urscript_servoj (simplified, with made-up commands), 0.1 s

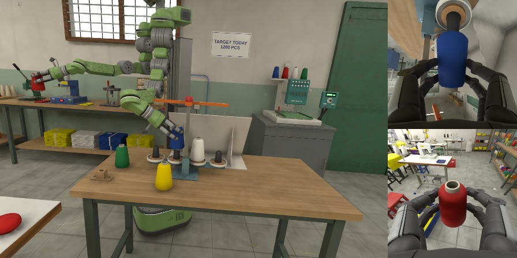R joints -20 -1 77 18 111 52 -42, 755 -106 380, 89 -29 -34, -31 -95 0, 44, tips 19 -29 146, 18 31 146, -18 35 146, -18 -33 146. L joints 55 10 22 60 71 144 137, 145 608 190, -79 15 -59, -18 -98 0, 48, tips 18 31 146, 18 -33 146, -18 -30 146, -18 28 147. Torso joints 828. Base. Camera 513 1456 452, -46 -85 -25, -89 46 6
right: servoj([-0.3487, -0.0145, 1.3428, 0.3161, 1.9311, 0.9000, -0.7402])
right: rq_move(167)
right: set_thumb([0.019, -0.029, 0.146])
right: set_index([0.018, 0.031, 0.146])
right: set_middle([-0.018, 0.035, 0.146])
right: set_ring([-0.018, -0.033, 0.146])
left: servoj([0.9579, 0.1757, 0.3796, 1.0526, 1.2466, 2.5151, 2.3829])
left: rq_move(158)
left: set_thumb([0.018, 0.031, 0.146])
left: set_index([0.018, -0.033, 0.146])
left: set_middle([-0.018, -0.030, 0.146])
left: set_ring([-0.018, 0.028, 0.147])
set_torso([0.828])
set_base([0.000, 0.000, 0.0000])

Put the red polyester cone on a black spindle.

right: rq_move(197)
right: set_thumb([0.018, -0.012, 0.141])
right: set_index([0.018, 0.006, 0.138])
right: set_middle([-0.018, 0.010, 0.140])
right: set_ring([-0.018, -0.008, 0.139])
left: servoj([0.9582, 0.2107, 0.3150, 1.0332, 1.3061, 2.4540, 2.4685])
left: rq_move(187)
left: set_thumb([0.019, 0.012, 0.140])
left: set_index([0.019, -0.008, 0.139])
left: set_middle([-0.017, -0.006, 0.139])
left: set_ring([-0.017, 0.006, 0.139])
set_base([0.000, 0.000, 0.0001])
